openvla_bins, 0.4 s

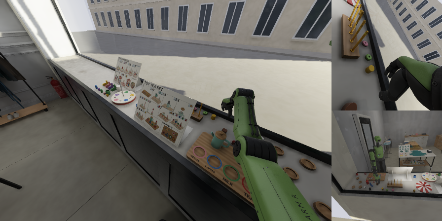R 403 10 727, 28 74 62, -2 -64 77, 49, tips 15 15 124, 24 78 125, 6 79 125, -10 41 66. Base. Camera 599, 0 -77 -64

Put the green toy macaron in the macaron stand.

128 129 128 128 128 128 129 128 128 128 128 128 128 128 128 128 128 128 128 184 132 157
